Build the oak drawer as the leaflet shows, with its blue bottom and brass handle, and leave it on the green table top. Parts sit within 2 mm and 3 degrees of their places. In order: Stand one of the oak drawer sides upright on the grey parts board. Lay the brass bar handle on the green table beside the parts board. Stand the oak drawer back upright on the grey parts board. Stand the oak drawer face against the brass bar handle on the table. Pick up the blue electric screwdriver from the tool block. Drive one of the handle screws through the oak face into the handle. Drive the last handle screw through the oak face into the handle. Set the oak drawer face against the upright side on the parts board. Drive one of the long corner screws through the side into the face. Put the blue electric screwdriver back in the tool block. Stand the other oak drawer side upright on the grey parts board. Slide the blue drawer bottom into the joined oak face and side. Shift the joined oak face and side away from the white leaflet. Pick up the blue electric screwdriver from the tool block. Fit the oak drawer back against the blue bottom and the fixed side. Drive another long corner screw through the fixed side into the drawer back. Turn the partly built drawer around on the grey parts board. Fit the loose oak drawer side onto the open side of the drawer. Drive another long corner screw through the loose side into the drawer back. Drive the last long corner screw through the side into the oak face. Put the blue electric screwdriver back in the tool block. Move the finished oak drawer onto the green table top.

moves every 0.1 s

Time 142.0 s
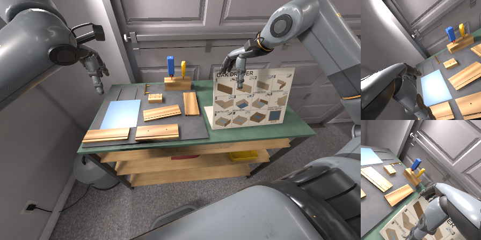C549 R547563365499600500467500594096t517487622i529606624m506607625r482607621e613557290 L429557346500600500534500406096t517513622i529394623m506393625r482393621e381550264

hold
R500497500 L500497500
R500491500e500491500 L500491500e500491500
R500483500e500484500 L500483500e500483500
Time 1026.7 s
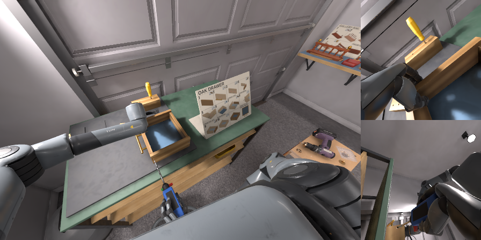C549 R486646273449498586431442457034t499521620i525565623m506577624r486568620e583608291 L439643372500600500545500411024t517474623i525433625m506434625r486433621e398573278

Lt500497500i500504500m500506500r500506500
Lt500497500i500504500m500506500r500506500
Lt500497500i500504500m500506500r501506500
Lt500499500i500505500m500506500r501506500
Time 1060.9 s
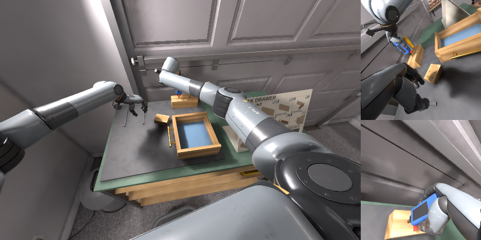C549 R490617429499600502535498594034t500521621i525566624m506577624r486568621e537568332 L437626378501600501425501434036t517480623i526427625m506427624r485427621e395559280

Rt500501500i500499500m500499500r500499500
Rt500499500i500501500m500501500r500501500
Rt500499500i500502500m500502500r500502500
Rt500499500i500502500m500502500r500503500
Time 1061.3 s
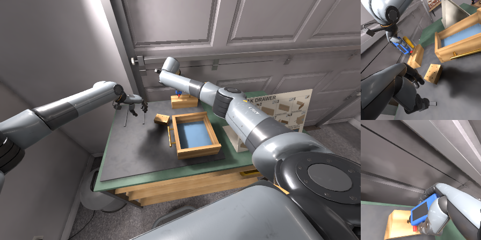C549 R490617429500600502535498594039t499518621i525568624m506579624r485569621e537568332 L437626378501600501425501434036t517480623i526427625m506427624r485427621e395559280

Rt500499499i500503500m500503500r500504500
Rt507491501i501510501m500509500r499510500
Rt511486501i501515501m500516500r499515500
Rt514487502i501515500m500517499r499515500
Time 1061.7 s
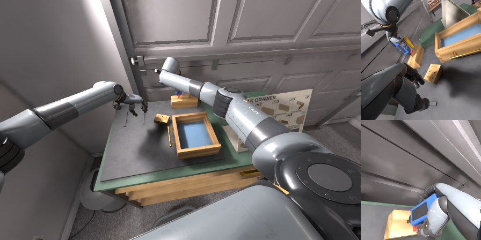C549 R490617429500600502535498594056t505510622i526578625m506588625r485579621e537568332 L437626378501600501425501434036t517480623i526427625m506427624r485427621e395559280

Rt510494502i501510500m500508500r499509500
Rt506499501m500499500
Rm500495500
Rt502501500m500495500
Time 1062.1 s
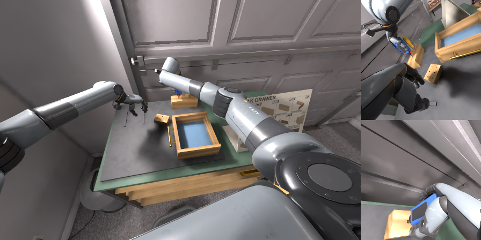C549 R490617429500600502535498594070t516505623i527588625m506594624r484588621e537568332 L437626378501600501425501434036t517480623i526427625m506427624r485427621e395559280

Rm500496500
Rm500496500
Rm500496500
Rm500498500
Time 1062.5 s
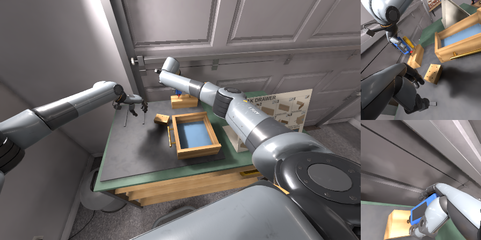C549 R490617429500600502535498594067t517505623i527588625m506589624r484588621e537568332 L437626378501600501425501434036t517480623i526427625m506427624r485427621e395559280

hold
hold
hold
hold
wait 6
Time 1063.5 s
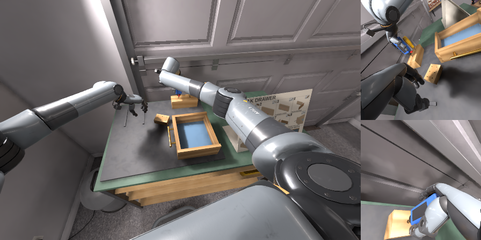C549 R490617429500600502535498594067t517505623i527588625m506588624r484588621e537568332 L437626378501600501425501434036t517480623i526427625m506427624r485427621e395559280

hold
R499500500
hold
hold
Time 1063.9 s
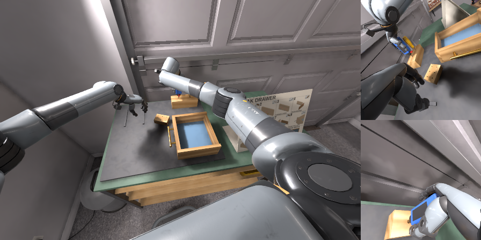C549 R490617429500600502535498594067t517505623i527588625m506588624r484588621e537568332 L437626378501600501425501434036t517480623i526427625m506427624r485427621e395559280

hold
R501498500 L500497500
R501491500e500491500 L500491500e500491500
R500482499e500482500 L500482500e500482500
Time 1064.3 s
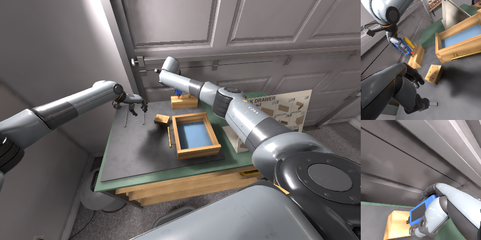C549 R490617429500600502535498594067t517505623i527588625m506588624r484588621e537569331 L437626378501600501425501434036t517480623i526427625m506427624r485427621e395560280

R500476499e500477500 L500476499e500477500
R500476499e500477500 L500475498e500477500
R500477500e500477500 L500477500e500478500
R500484500e500482500 L501484500e501482501
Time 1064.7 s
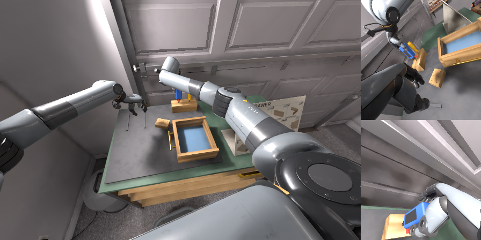C549 R490617429500600502535498594067t517505623i527588625m506588624r484588621e537569332 L437625378501600501425501434036t517480623i526427625m506427624r485427621e395560280

R500493500
L500499500
hold
hold
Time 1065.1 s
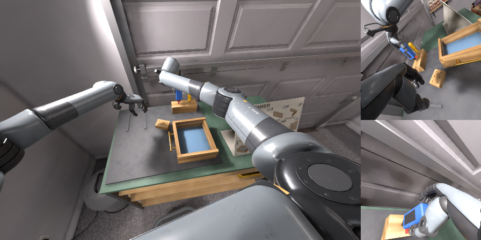C549 R490617429500600502535498594067t517505623i527588625m506588624r484588621e537568331 L437626378501600501425501434036t517480623i526427625m506427624r485427621e395559280

hold
R501494500 L495496494502502501500
R500487499 L488491488504504502500
R498479496 L479484479506506503500
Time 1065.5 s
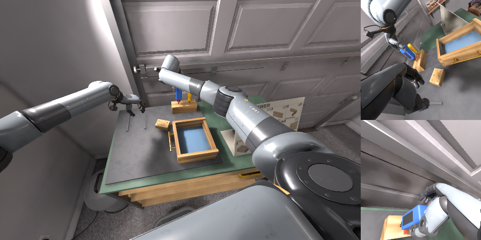C549 R490614429500600502535498594067t517505623i527588625m506588624r484588621e537567332 L433623374499600505422502437036t517480623i526427625m506427624r485427621e392558277

R495474491499499498500t500504500i500497500m500497500r500497500 L471478471508508504500
R491473481498496495500t500509500i499492500m500492500r501492500 L464474464510511504500e466485456
R485476470497493493500t500513500i499488500m500488500r501488500 L461472460511512505500e468483451
R480483458497490491500t500512500i499488500m500488500r501488500 L459471458512513506500e473481448
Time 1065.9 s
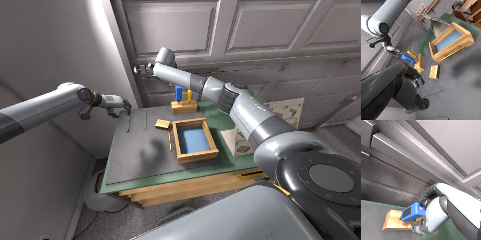C549 R486604420507600500528498596047t517515623i526578625m506579624r485578621e541564333 L418613360493597521413505451036t517480623i526427625m506427624r485427621e378552259

R477489448495488491500t500505500i500498500m500499500r500495500 L459472459512513506500
R476494443494487493500t501520496i499490498m500495499r500497500 L460471461511512505500
R476497441494487496500t500501500i500498500m500497500e512503499 L461472461510512505500
R478499439495488499500t501507499i499493499e514506498 L462474462510512505500
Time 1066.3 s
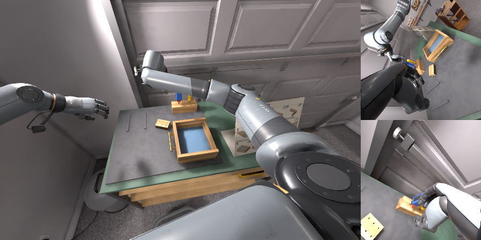C549 R477601398516599497511502599028t517528622i526570624m506574624r485574621e547566333 L403602345491592537406504466036t517480623i526427625m506427624r485427621e371544236

R479501438496487501500t500493502i500503501e513510497 L463475464510511505500
R480503438496487503500e511510497 L469478469509510504500
R480502437497487504500 L475481476507508503500
R481502436499487506500i500501500 L483488484504505502500
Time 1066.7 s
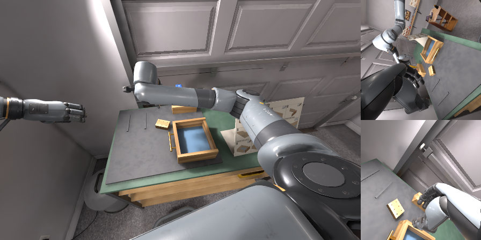C549 R467601368512599497489505599035t517521624i526573625m506573624r485574621e552570332 L389591332491585552402502481036t517480623i526427625m506427624r485427621e371537220

R482502437501487507500 L490494492502503501500
R483501437503487507500 L496498497
R483499436505487508500
R484498439506487507500e497509497
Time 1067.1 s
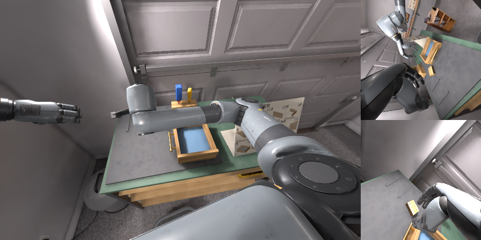C549 R460601341501600505471496595035t517521624i526573625m506573624r485574621e554577329 L387590330492585553402501483036t517480623i526427625m506427624r485427621e371536218

R486496446507488506500e493504499
R489496460506491505500
R493498474504494503500 L500500500
R497500488
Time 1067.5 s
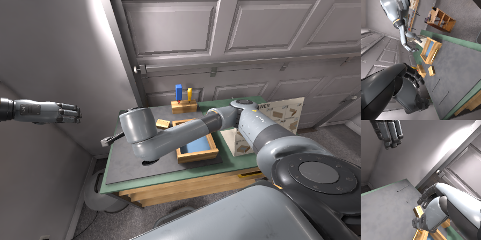C549 R456599327494599513461486591035t517521624i526573625m506573624r485574621e552578329 L387590330492585553402501483036t517480623i526427625m506427624r485427621e371536218

hold
R500500500
hold
hold
B498500495
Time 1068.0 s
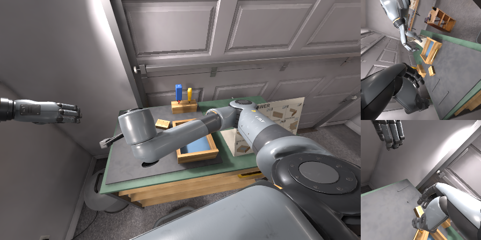C549 R455599326494599513460486591035t517521624i526573625m506573624r485574621e551578329 L387590330492585552402501482036t517480623i526427625m506427624r485427621e371536218

B495500486
B491500475
B487500465
R503499499 L503499500 B483501456
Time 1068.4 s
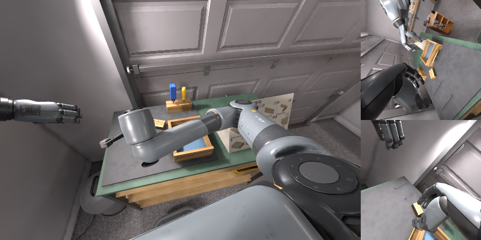C549 R456600326494599512460486591035t517521624i526573625m506573624r485574621e552578328 L387591330492585552402501482036t517480623i526427625m506427624r485427621e372536217

B480501448
L502499500 B477501440
R501500500 B474502435
B472502428
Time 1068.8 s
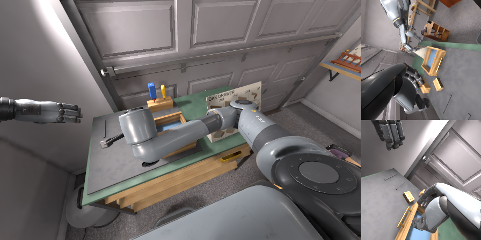C549 R456599326494599512460486591035t517521624i526573625m506573624r485574621e552578328 L388590330492585552402501482036t517480623i526427625m506427624r485427621e371536218

B470502424
R501499499 B469502421
B468503417
B468503416
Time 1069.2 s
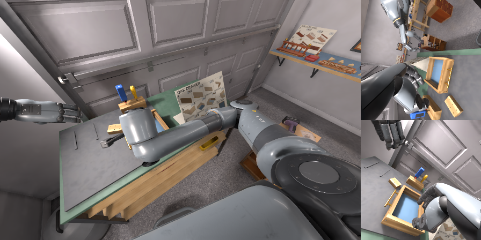C549 R456599326494599512460486591035t517521624i526573625m506573624r485574621e551578328 L388590331492585552402501482036t517480623i526427625m506427624r485427621e371536218

B468503419
L500500500 B468503421
B469502424
B470502427
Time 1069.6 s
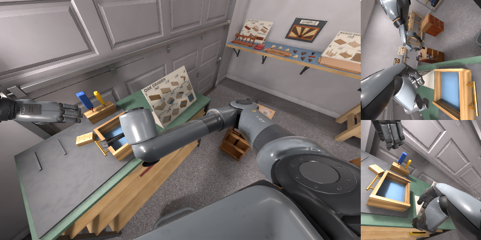C549 R456599326494599512460486591035t517521624i526573625m506573624r485574621e551578328 L388590331492585552402501482036t517480623i526427625m506427624r485427621e371536218

B473502431
B475502436
B478502445
L499500500 B481501454
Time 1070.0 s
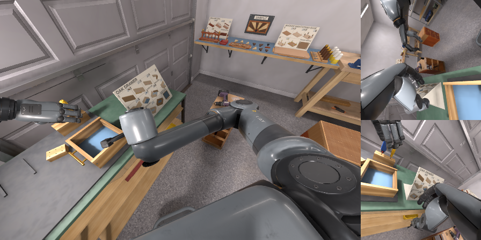C549 R456599326494599512460486591035t517521624i526573625m506573624r485574621e551578329 L388590331492585552402501482036t517480623i526427625m506427624r485427621e371536218

L498500499 B484501462
B488501470
R498500499 B492501478
B496501489
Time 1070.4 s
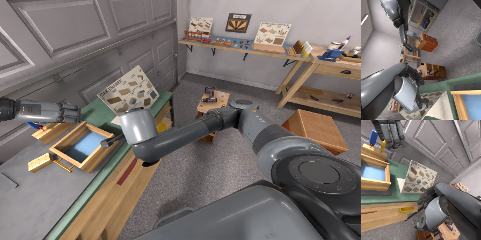C549 R456599326494599513460486591035t517521624i526573625m506573624r485574621e551578329 L387590331492585553402501482036t517480623i526427625m506427624r485427621e371536218

L498501500 B501501494
B509501491
B518500480
L500501504 B528500468
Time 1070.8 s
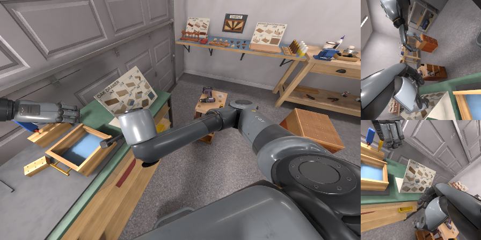C548 R456599327494599513460486591035t517521624i526573625m506573624r485574621e551579330 L387590330492584553402501482036t517480623i526427625m506427624r485427621e371536219

B537499457
R501502506 B546498449
B553497441
R501501503 L502501503 B558496437
